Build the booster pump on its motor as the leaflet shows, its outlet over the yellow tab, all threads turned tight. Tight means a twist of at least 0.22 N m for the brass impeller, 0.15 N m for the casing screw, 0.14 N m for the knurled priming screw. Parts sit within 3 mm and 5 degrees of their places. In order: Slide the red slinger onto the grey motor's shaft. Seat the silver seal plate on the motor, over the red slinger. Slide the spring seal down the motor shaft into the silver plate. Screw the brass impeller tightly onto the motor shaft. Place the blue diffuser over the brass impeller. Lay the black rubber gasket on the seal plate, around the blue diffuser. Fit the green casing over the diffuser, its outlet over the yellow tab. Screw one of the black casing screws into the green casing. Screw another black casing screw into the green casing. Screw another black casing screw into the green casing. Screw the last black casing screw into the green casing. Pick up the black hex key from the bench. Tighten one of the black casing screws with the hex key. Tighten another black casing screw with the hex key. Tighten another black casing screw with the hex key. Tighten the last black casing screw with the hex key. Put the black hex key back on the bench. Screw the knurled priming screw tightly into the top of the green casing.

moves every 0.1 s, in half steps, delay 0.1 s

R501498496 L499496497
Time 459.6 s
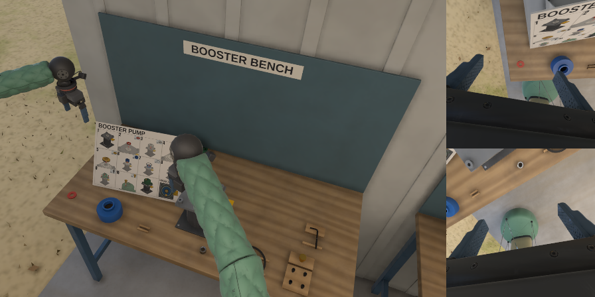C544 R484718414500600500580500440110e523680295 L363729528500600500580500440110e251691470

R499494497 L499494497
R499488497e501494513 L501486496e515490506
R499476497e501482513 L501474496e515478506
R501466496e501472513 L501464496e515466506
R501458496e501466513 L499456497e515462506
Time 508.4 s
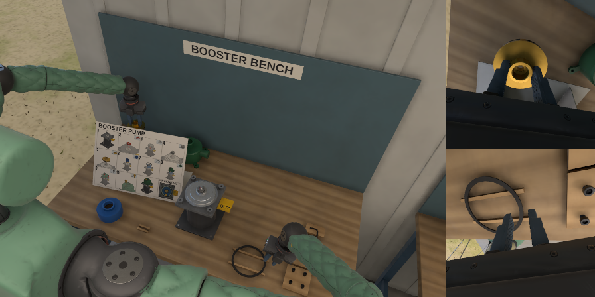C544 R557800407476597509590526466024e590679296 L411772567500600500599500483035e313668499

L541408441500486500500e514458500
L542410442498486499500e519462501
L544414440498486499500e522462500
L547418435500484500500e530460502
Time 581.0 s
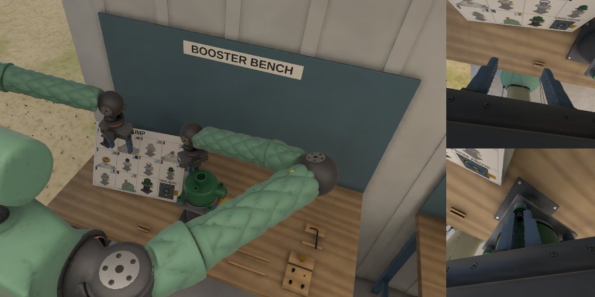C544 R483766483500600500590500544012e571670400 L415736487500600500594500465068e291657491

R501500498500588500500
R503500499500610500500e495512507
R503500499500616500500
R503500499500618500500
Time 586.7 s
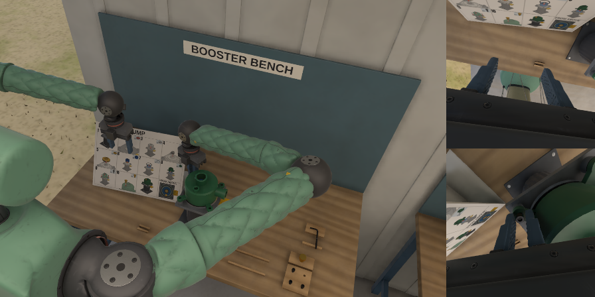C544 R483766483504599490582491443018e568677403 L415736487500600500594500465068e291657491

R501498498497388512500e495502507
R501498498498390511500
R499498497497414508500
R499498497498456503500
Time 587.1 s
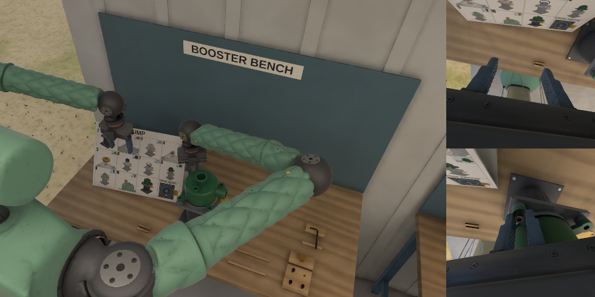C544 R483766483504600491598498518018e569675403 L415736487500600500594500465068e291657491

hold
hold
R499498497500500500482
hold
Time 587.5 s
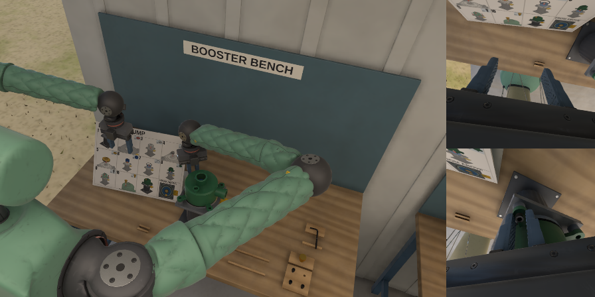C544 R483766483504599491596499529018e568676403 L415736487500600500594500465068e291657491

hold
hold
R502498497502524497500
R502498497503568492500e495506507
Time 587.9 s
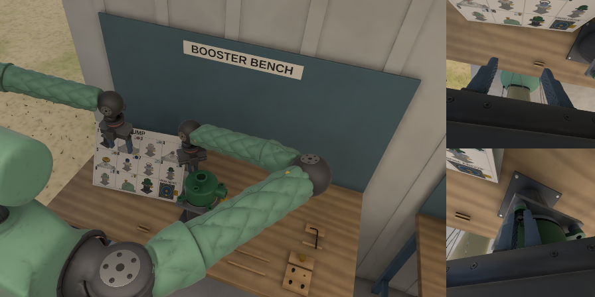C544 R483766483504599490596499528012e568676403 L415736487500600500594500465068e291657491

R502498497504600491500
R504498498503608488500
R504498498503610488500e494504508
R504498498503614488500
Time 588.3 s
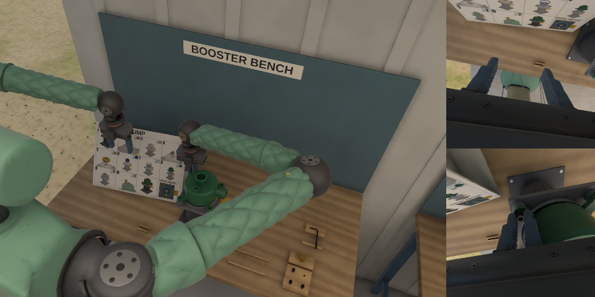C544 R483766483503599490592493461012e569677403 L415736487500600500594500465068e291657491

R504498498503612488500
R504498498505612486500
R504498498505614486500e495508507
R504498498503614488500
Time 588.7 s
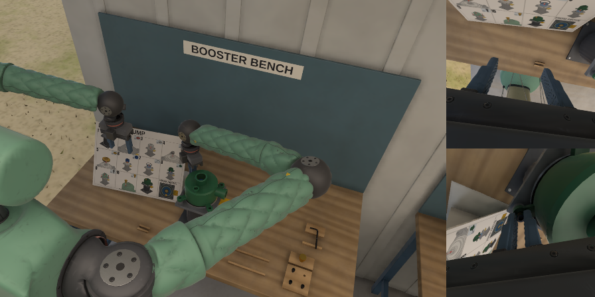C544 R483766483504600491535490407012e569677403 L415736487500600500594500465068e291657491

R505498496503614488500
R505498496503612488500e497508505
R505498496503612488500
R505498496503612488500
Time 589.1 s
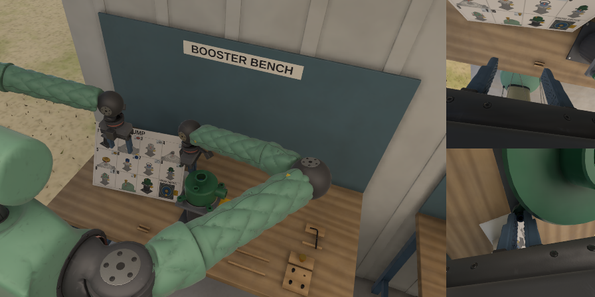C544 R483766483503599490456493410012e569678403 L415736487500600500594500465068e291657491

R503498495503612488500
R503498495503614488500e497508505
R503498495503614488500
R503498495503612488500
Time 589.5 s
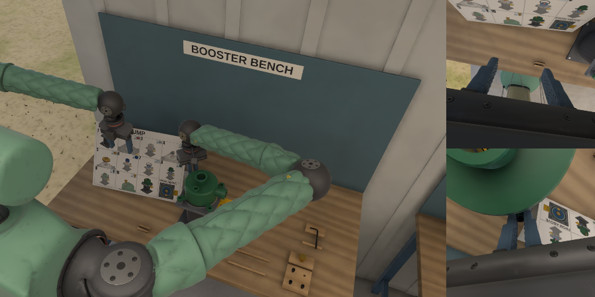C544 R483766483503600490405500469012e569680402 L415736487500600500594500465068e291657491

R503498495505612486500
R503500495503610488500e495508507
R503500495503612488500
R503500495503612488500
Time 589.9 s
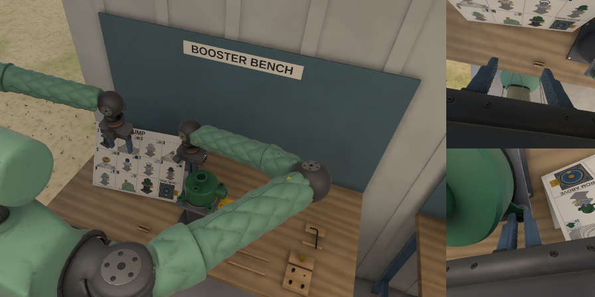C544 R483766483503600491412507547012e569681402 L415736487500600500594500465068e291657491

R502500497503612488500
R502500497502612489500e492514509
R502500497502614489500
R503500495503614488500
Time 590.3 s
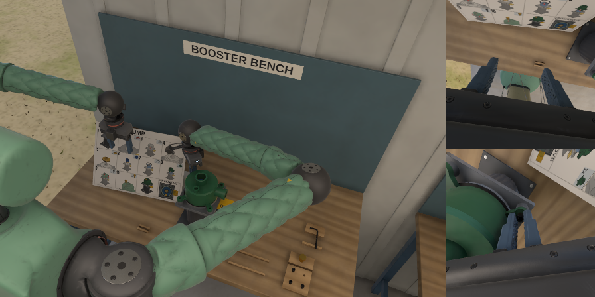C544 R483766483503600491473510596012e569683402 L415736487500600500593500465068e291657491

R503500495502586489500e495510507
R502500497501544496500
hold
hold
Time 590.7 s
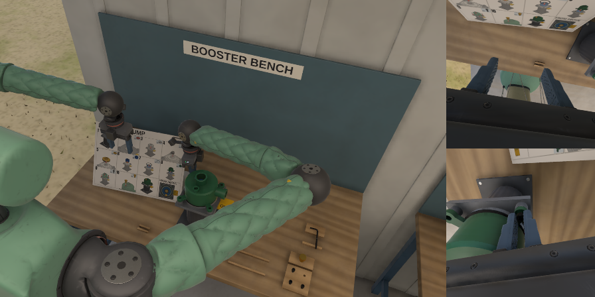C544 R483766483504600491523508597011e569683401 L415736487500600500594500465068e291657491

hold
R502500497500500500510
R502500497500500500506
hold
hold
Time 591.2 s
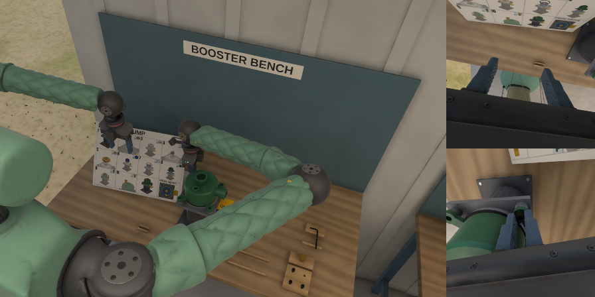C544 R483766483504600491523508597021e569683401 L415736487500600500594500465068e291657491

R502498497499476502500
R499496497497434505500
R499496497496402509500e492496512
R499496497495390511500
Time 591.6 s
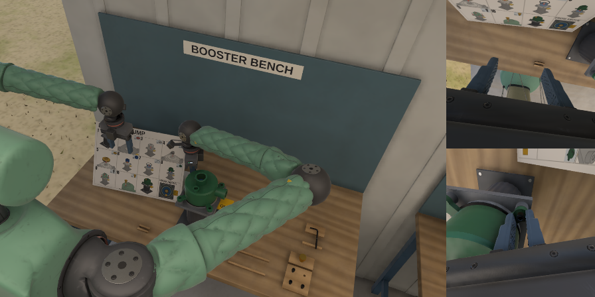C544 R483767483504599490493510599017e569683402 L415736487500600500593500465068e291657491

R501496498497390512500
R499498497498390511500e494500508
R499498497498388511500
R499496497496388509500
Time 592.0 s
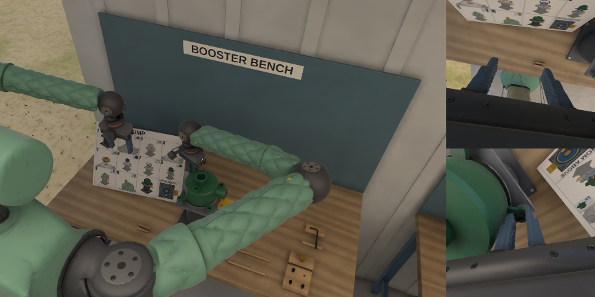C544 R483767483504600491423509563017e569682402 L415736487500600500594500465068e291657491

R501498498495390511500e493500510
R501498498495390511500
R499498497497390512500e493496510
R499496497498388511500
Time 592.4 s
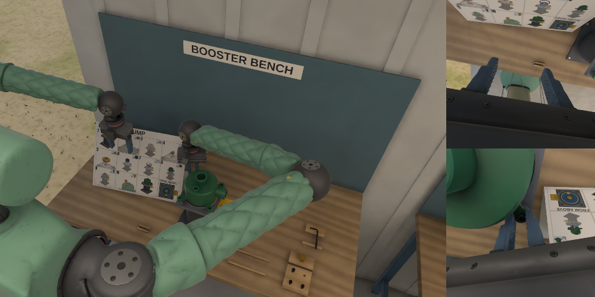C544 R483767483504599490401503489017e569680402 L415736487500600500594500465068e291657491

R501496498498388511500
R499496497496390509500
R499498497495388511500e493500510
R499498497495390511500
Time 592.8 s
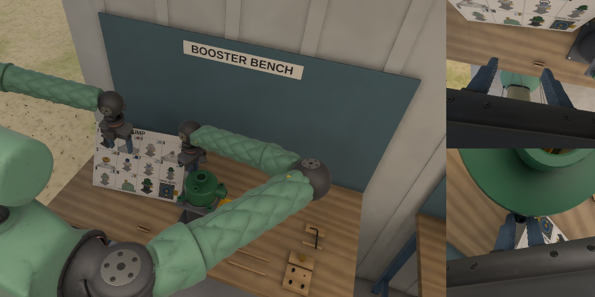C544 R483767483504599491440495420017e569679402 L415736487500600500594500465068e291657491

R501498498495390511500
R499498497495390511500e493500510
R499496497498390511500
R499496497498388511500
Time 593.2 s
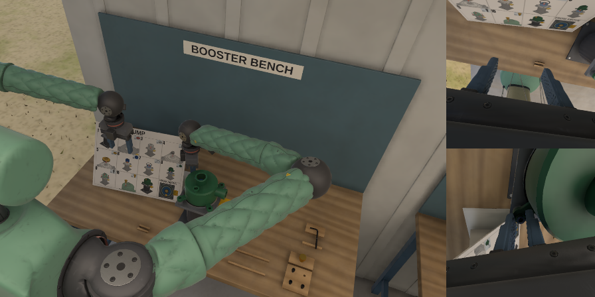C544 R483767483504599490516490402017e569678403 L415736487500600500594500465068e291657491

R499498497495392511500e493502510
R501498498495388511500
R500496500496390509500
R499496497498388511500e494496508
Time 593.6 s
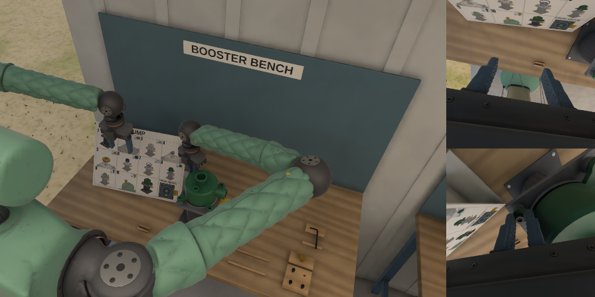C544 R483767483504599491582491444018e569677403 L415736487500600500594500465068e291657491

R499496497495390511500
R501496498495390511500
R499500497497414508500
R499498497499458504500
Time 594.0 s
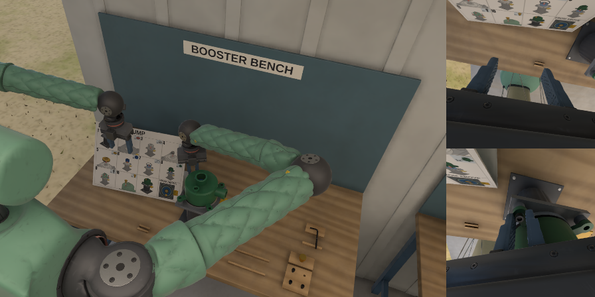C544 R483766483504599490598498518017e568675403 L415736487500600500594500465068e291656491

R499498497
hold
R501498498500500500483
hold
hold
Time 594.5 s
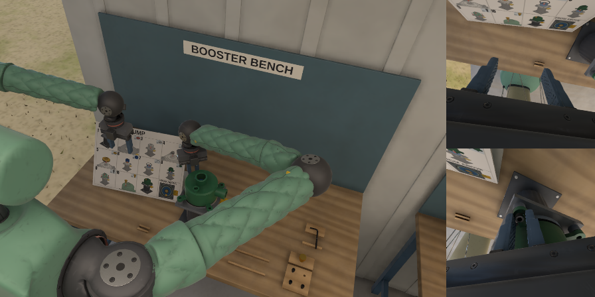C544 R483767483504599491596499529017e568676403 L415736487500600500594500465068e291656491

hold
R503498499502524497500
R503498499503568492500e494506508
R504498498504598491500
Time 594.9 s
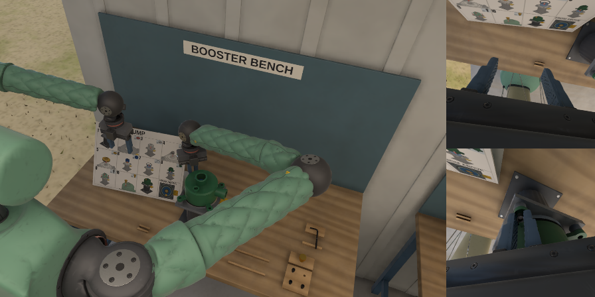C544 R483767483503599491597499524012e568676403 L415736487500600500594500465068e291656491

R504498498503608488500e494506508
R504498498505612486500
R504498498505612486500
R504498498503612488500e497510505
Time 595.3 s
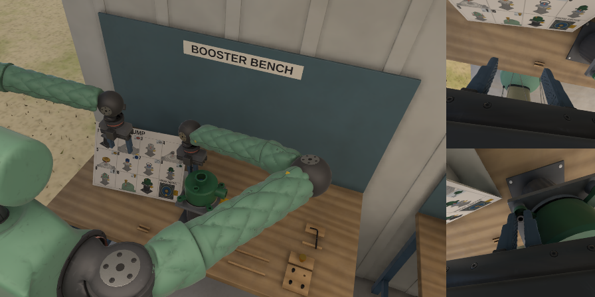C544 R483767483503599490587492451012e568676403 L415736487500600500594500465068e291657491

R504498498503612488500
R504498498503612488500
R504498498505614486500e494506508
R504498498503612488500
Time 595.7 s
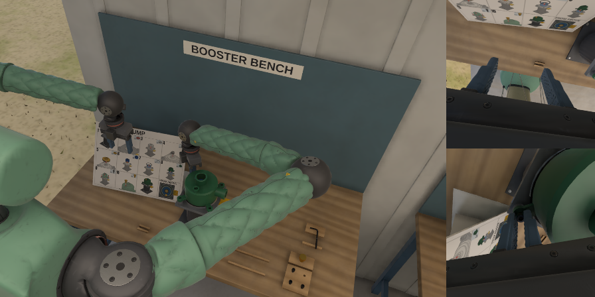C544 R483767483503599490525490404012e569678403 L415736487500600500594500465068e291657491

R505498496503614488500
R505498496503612488500
R505498496503612488500e497506505
R505498496503612488500
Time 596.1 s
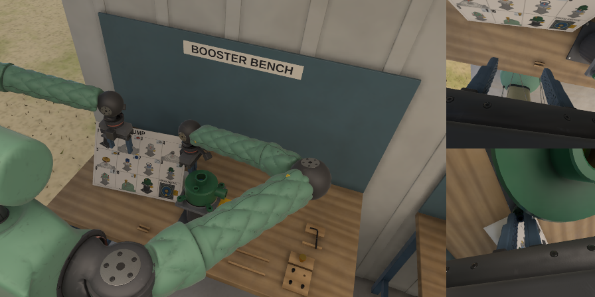C544 R483767483503599490447494415012e569679403 L415736487500600500594500465068e291657491

R505498496503612488500
R503498495505612486500
R503498495505614486500e497508505
R502498497503612488500
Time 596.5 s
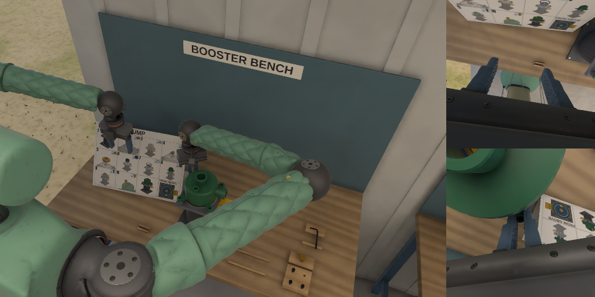C544 R483767483503599490402501479012e569680402 L415736487500600500594500465068e291657491

R502498497503612488500
R502498497503612488500
R502498497503612488500e497508505
R502500497503610488500
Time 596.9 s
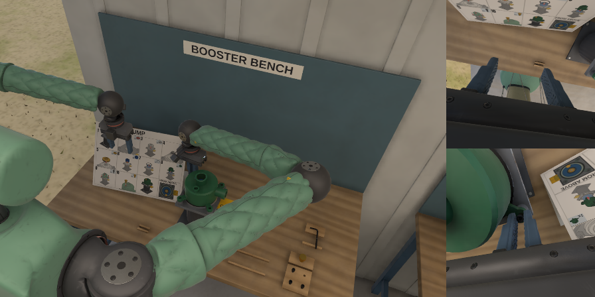C544 R483767483503599491418508556012e569682402 L415736487500600500593500465068e291657491

R502500497503610488500
R502500497503610488500
R502500497503610488500e497510505
R502500497503588492500
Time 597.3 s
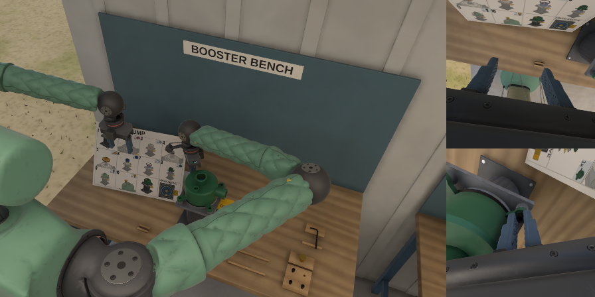C544 R483767483504600491483510598012e569683402 L415736487500600500594500465068e291657491

R502500497501546496500
hold
hold
hold
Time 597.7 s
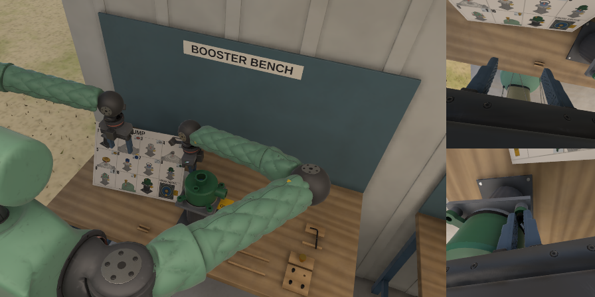C544 R483767483504599491523508597011e569683402 L415736487500600500594500465068e291657491

R502500497500500500510
R502500497500500500506
hold
hold
R501498498499474502500
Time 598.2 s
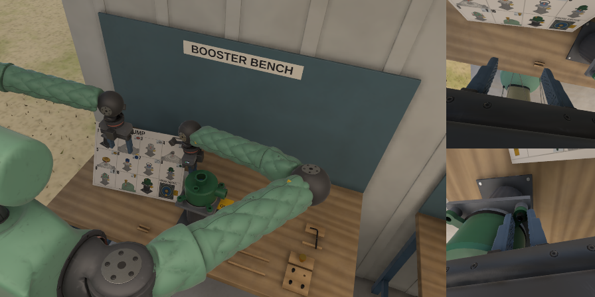C544 R483767483504599490523508597017e569684401 L415736487500600500594500465068e291657491

R499496497498432506500
R499496497496402509500e493498510
R499496497496390509500
R499496497497388512500
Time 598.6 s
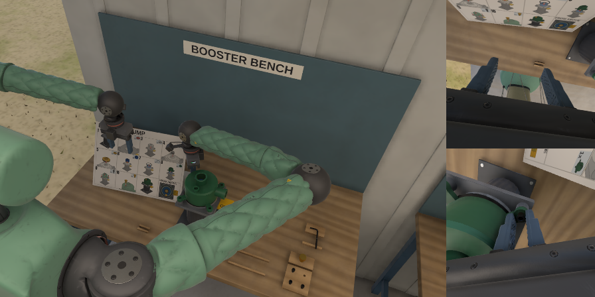C544 R483767483504599490472510595017e569683402 L415736487500600500594500465068e291657491

R499498497497392512500e493496510
R501498498496392509500
R501496498496390509500
R499498497495388511500
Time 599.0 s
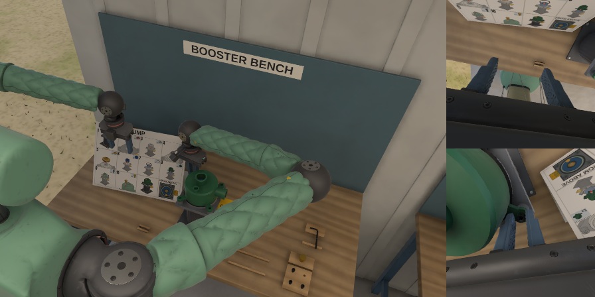C544 R483767483504599490412508547017e569681402 L415736487500600500594500465068e291657491

R499496497497388512500e494498508
R499496497497388512500
R501496498498388511500
R501498498498390511500e494498508
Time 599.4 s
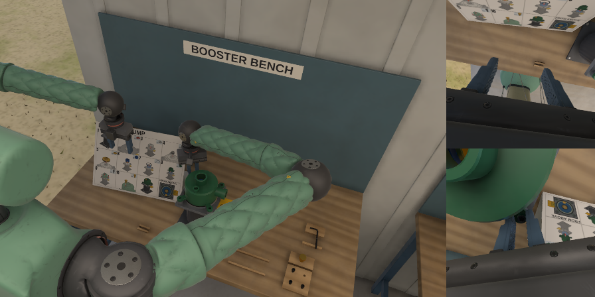C544 R483767483504599490405501469017e569680402 L415736487500600500594500465068e291657491

R499498497495388511500
R499496497495390511500
R499498497495388511500
R501498498498392511500e494498508
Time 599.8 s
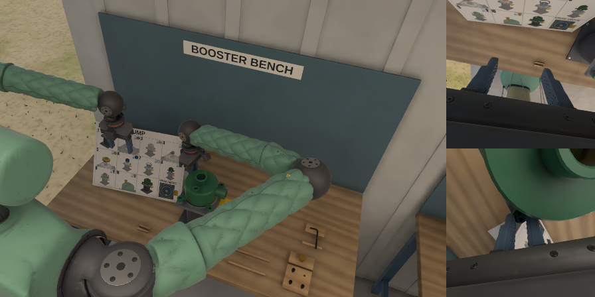C544 R483767483504599490456493410017e569679403 L415736487500600500594500465068e291657491

R499498497498388511500
R499496497495388511500
R499496497495390511500
R501496498495388511500e493498510
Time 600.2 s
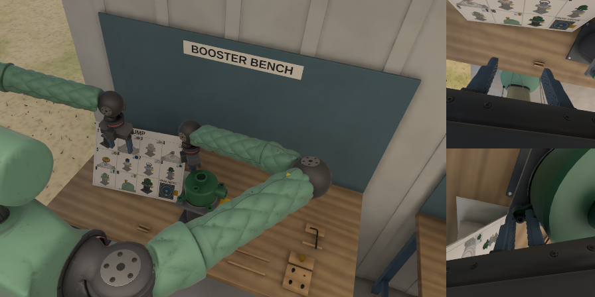C544 R483767483504599490535490407017e569677403 L415736487500600500594500465068e291657491

R499498497498388511500
R498496499498390511500
R499498497495388511500e493502510
R501496498496392509500
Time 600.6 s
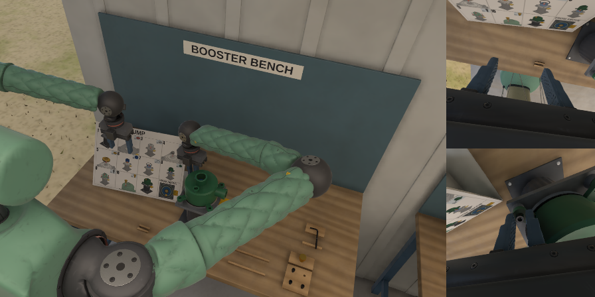C544 R483767483504600491592493461017e569677403 L415736487500600500594500465068e291657491

R501496498496390509500
R499498497497414508500
R499498497497456505500
R499498497499488502500
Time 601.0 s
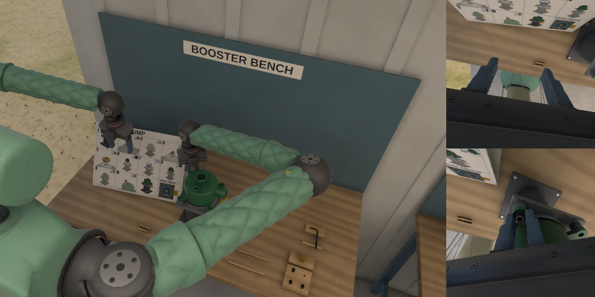C544 R483767483504599491596499527017e568676403 L415736487500600500594500465068e291657491

hold
R499498497500500500483
Re493498510
hold
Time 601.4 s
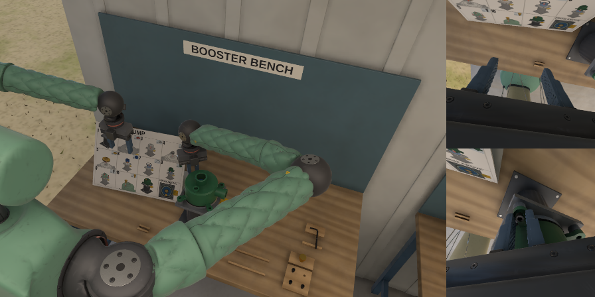C544 R483767483504599490596499529016e568676403 L415736487500600500594500465068e291657491

hold
hold
hold
R503496499502524497500
R503496499505566493500
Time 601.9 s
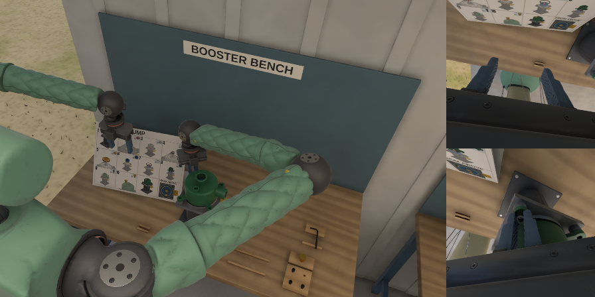C544 R483767483504599490596499528012e568675404 L415736487500600500594500465068e291657491

R503496499505600489500
R503496499505610489500e495506507
R503496499503610488500
R503496499505612486500
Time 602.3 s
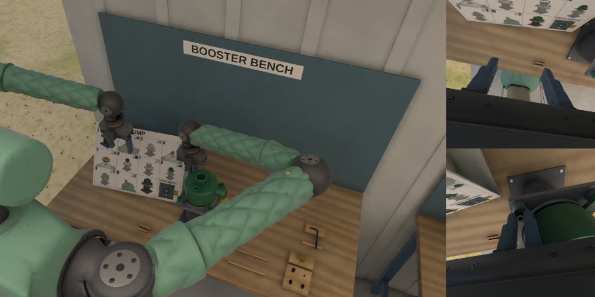C544 R483767483503599490592494461012e568676403 L415736487500600500594500465068e291657491

R504498498505614486500
R504498498506614487500
R504498498505612489500e497506505
R504498498503612488500
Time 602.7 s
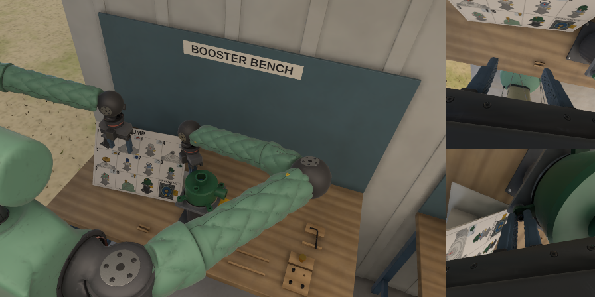C544 R483767483503600491535490407012e569678403 L415736487500600500594500465068e291657491

R505498496503614488500
R505498496503614488500
R505498496503612488500e497508505
R505498496503612488500
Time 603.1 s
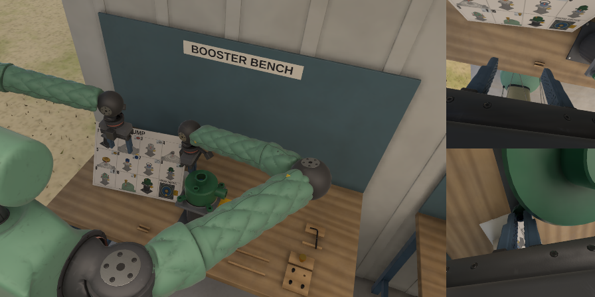C544 R483767483503600491457493410011e569679403 L415736487500600500594500465068e291657491

R503498495503614488500
R503498495502610489500e497510505
R503498495502614489500
R503498495503612488500
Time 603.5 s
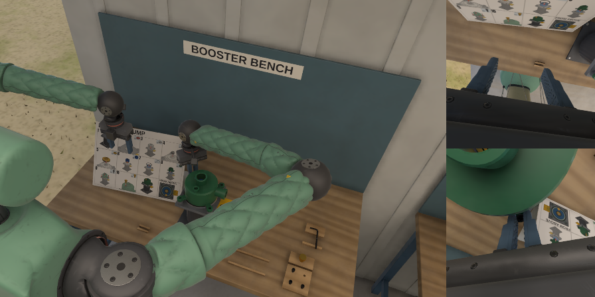C544 R483767483503600491405500469011e569679402 L415736487500600500594500465068e291657491

R503500495503612488500
R503500495503612488500e495508507
R503500495503612488500
R503500495502614487500
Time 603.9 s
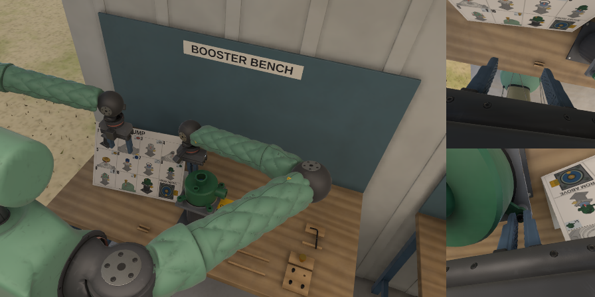C544 R483767483503600491412507546011e569681402 L415736487500600500594500465068e291657491

R502500497503614488500
R502500497503612488500
R502500497503614488500e492514509
R502500497502614489500
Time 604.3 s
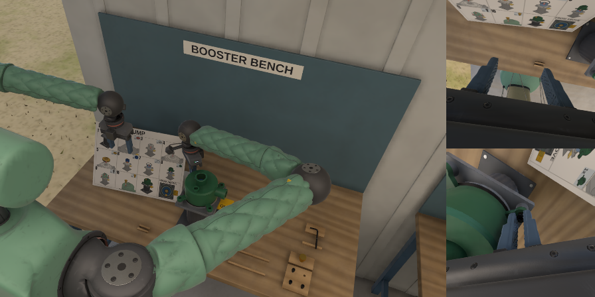C544 R483767483504600491473510596011e569683402 L415736487500600500593500465068e291657491

R502500497503588492500
R502500497501546496500e495506507
R502500497499514497500
hold
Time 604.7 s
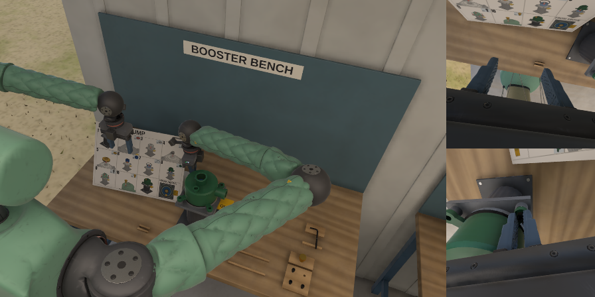C544 R483767483503600491523508597011e569684401 L415736487500600500594500465068e291657491

hold
R502500497500500500510
R502500497500500500507
hold
hold
